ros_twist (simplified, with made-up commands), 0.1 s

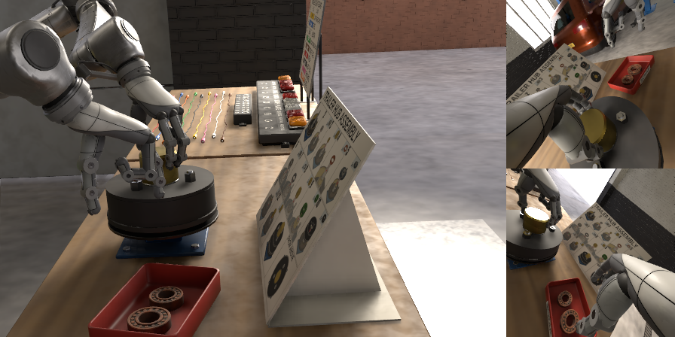R 594 -279 194, 1 0 -100, 86 50 1, 53, tips 11 4 134, 16 98 135, 7 47 80, -11 43 71. L 593 7 165, 0 0 -100, -79 62 0, 60, tips 12 -13 134, 26 -89 135, 7 -89 135, -11 -47 60. Base. Camera 790 -1103 487, -2 95 -30, 100 1 -4

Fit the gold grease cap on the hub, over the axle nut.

right_twist: {linear: {x: 0.000, y: 0.000, z: 0.000}, angular: {x: 0.00, y: 0.00, z: 0.00}}
right_gripper: {position: 0.053}
right_thumb: {thumb_x: 0.000, thumb_y: 0.000, thumb_z: 0.000}
right_index: {index_x: 0.000, index_y: 0.000, index_z: 0.000}
right_middle: {middle_x: 0.000, middle_y: 0.000, middle_z: 0.000}
right_ring: {ring_x: 0.000, ring_y: 0.000, ring_z: 0.000}
left_twist: {linear: {x: -0.008, y: -0.007, z: 0.010}, angular: {x: 0.00, y: 0.00, z: 0.00}}
left_gripper: {position: 0.042}
left_thumb: {thumb_x: -0.020, thumb_y: 0.260, thumb_z: 0.040}
left_index: {index_x: 0.010, index_y: -0.120, index_z: 0.010}
left_middle: {middle_x: 0.010, middle_y: -0.110, middle_z: 0.030}
left_ring: {ring_x: 0.000, ring_y: 0.000, ring_z: 0.000}
cmd_vel: {linear: {x: 0.000, y: 0.000}, angular: {z: 0.00}}
